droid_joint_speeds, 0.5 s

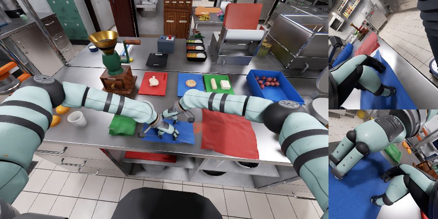R joints 75 29 -86 73 122 -46 -35, 482 28 873, 0 1 -100, -1 100 1, 50, tips 13 8 104, 18 70 105, 3 70 105. L joints 81 44 -100 102 103 -27 -18, 396 24 873, 0 -1 -100, -2 100 -1, 50, tips 12 -8 104, 18 -71 105, 3 -70 105. Torso joints 300. Base. Head 6 46. Camera 108 8 1425, 64 7 -76, 10 -100 -1

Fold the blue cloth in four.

[0.02, 0.02, 0.00, 0.03, -0.01, 0.00, 0.03, 0.39, 0.000, 0.000, 0.000, 0.000, 0.000, 0.000, 0.000, 0.000, 0.000, 0.02, 0.01, 0.00, 0.02, 0.00, 0.00, 0.02, 0.38, 0.000, 0.000, 0.000, 0.000, 0.000, 0.000, 0.002, -0.001, 0.000, 0.000, 0.000, 0.000, 0.000, 0.00, 0.00]
